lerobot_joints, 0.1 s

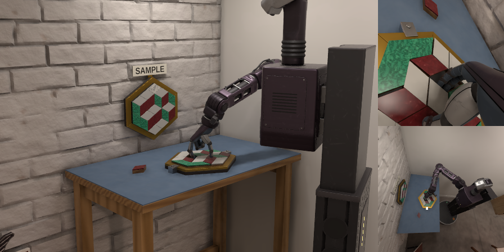R joints 97 63 -120 125 58 -56 62, 416 -200 32, -25 -4 -97, 95 18 -25, 48, tips 13 8 105, 20 69 105, 5 70 105, -9 35 54, -19 34 48. Torso joints 648. Base. Camera -275 1256 494, 45 -87 -21, -89 -46 0
{"j1.pos": 97.5, "j2.pos": 62.8, "j3.pos": -119.7, "j4.pos": 124.7, "j5.pos": 58.3, "j6.pos": -56.2, "j7.pos": 62.1, "grip.pos": 60, "thumb_x.pos": 12.7, "thumb_y.pos": 8.4, "thumb_z.pos": 104.5, "index_x.pos": 20.1, "index_y.pos": 69.4, "index_z.pos": 105.0, "middle_x.pos": 5.4, "middle_y.pos": 69.5, "middle_z.pos": 104.8, "ring_x.pos": -8.6, "ring_y.pos": 35.0, "ring_z.pos": 54.0, "little_x.pos": -18.7, "little_y.pos": 34.0, "little_z.pos": 48.2, "t1.pos": 648.4, "forward.pos": 0.0, "left.pos": 0.0, "turn_left.pos": 0.0}

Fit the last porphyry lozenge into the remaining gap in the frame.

{"j1.pos": 97.6, "j2.pos": 62.9, "j3.pos": -119.7, "j4.pos": 124.6, "j5.pos": 58.5, "j6.pos": -56.2, "j7.pos": 61.7, "grip.pos": 60, "thumb_x.pos": 12.6, "thumb_y.pos": 9.1, "thumb_z.pos": 104.5, "index_x.pos": 20.1, "index_y.pos": 69.0, "index_z.pos": 105.0, "middle_x.pos": 5.4, "middle_y.pos": 69.7, "middle_z.pos": 104.9, "ring_x.pos": -8.6, "ring_y.pos": 34.2, "ring_z.pos": 54.7, "little_x.pos": -18.5, "little_y.pos": 34.1, "little_z.pos": 48.3, "t1.pos": 648.4, "forward.pos": 0.1, "left.pos": 0.2, "turn_left.pos": 0.0}
